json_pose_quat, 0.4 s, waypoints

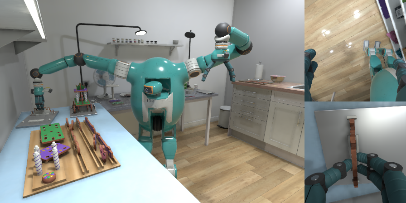R 77 -808 63, 2 1 -100, 95 31 2, 4, tips 0 -12 145, 12 9 146, -12 9 147. L 316 314 299, 0 0 -100, 0 -100 0, 126, tips 0 75 145, 12 -74 147, -12 -74 147. Base. Camera 1250 3 414, -97 -3 -25, -3 100 0
{"right": {"position": [0.077, -0.808, 0.063], "rotation": [0.006, 0.588, 0.809, 0.010], "gripper": 0.004, "thumb": [0.000, -0.012, 0.145], "index": [0.012, 0.009, 0.146], "middle": [-0.012, 0.009, 0.147]}, "left": {"position": [0.316, 0.314, 0.299], "rotation": [0.001, 1.000, 0.001, 0.001], "gripper": 0.126, "thumb": [0.000, 0.075, 0.145], "index": [0.012, -0.074, 0.147], "middle": [-0.012, -0.074, 0.147]}, "base": [0.000, 0.000, 0.000]}

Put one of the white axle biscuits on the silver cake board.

{"right": {"gripper": 0.012, "thumb": [0.000, -0.017, 0.146], "index": [0.012, 0.014, 0.147], "middle": [-0.012, 0.014, 0.147]}, "left": {"position": [0.317, 0.313, 0.299]}}
